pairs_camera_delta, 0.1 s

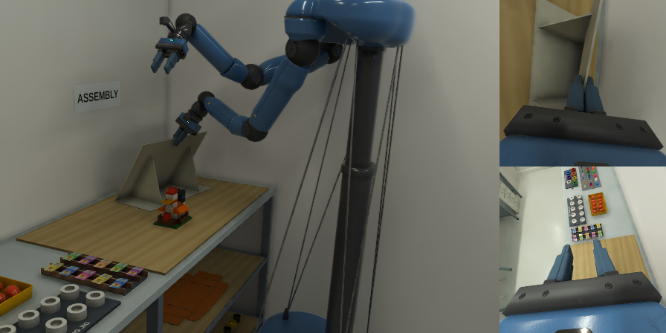R -291 -323 1627, -30 79 -53, -94 -14 32, 37. L -316 -103 2102, -61 77 17, -71 -63 30, 7. Base. Camera 690, 6 -97 -25

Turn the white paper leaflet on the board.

R: position x=+0 y=+0 z=+0 | L: position x=+3 y=-3 z=+10 rotation rx=+0.3 ry=-4.8 rz=-1.2 grip=-7 | base forward=+0 left=+0 turn_left=+0.0
